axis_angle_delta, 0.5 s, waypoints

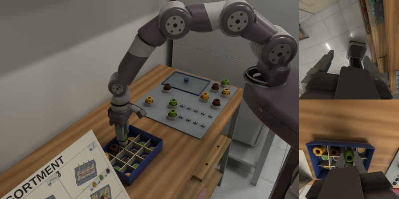R 481 -393 73, 0 0 -100, -69 -73 0, 30. L 426 231 267, 0 0 -100, 0 -100 0, 94. Base. Camera 682 311 727, -34 -76 -56, -91 40 0

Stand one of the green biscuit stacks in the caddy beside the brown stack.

right position: -0.1 0.0 -2.7; rotation: -0.44 -0.90 0.01 0.3; gripper: 2.3
left position: 0.0 0.0 0.0; rotation: -0.05 1.00 0.02 0.1
base: 0.0 0.0 0.0
